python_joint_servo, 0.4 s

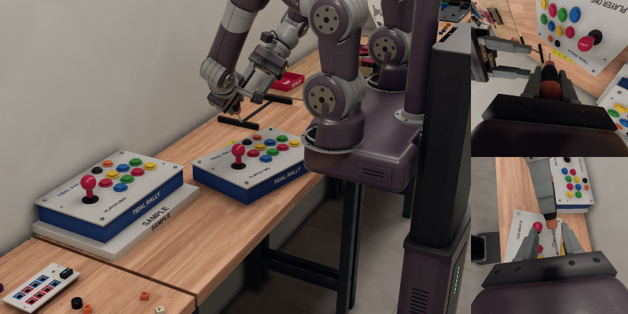R joints 4 2 43 113 85 43 1, 400 -61 251, 27 66 -70, 93 0 36, 46. L joints -4 1 55 101 91 44 -86, 408 6 242, 24 -72 -65, 27 69 -67, 33. Torso joints 837. Base. Camera -411 1405 893, 45 -77 -44, -87 -50 -1
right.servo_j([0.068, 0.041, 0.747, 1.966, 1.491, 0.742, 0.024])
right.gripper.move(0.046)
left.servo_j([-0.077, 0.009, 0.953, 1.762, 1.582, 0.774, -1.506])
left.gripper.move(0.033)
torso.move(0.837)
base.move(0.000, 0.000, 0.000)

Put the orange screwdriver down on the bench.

right.servo_j([0.079, 0.041, 0.748, 1.967, 1.485, 0.748, 0.019])
left.servo_j([-0.087, 0.006, 0.954, 1.763, 1.590, 0.770, -1.506])
left.gripper.move(0.000)
base.move(0.002, 0.074, -0.004)
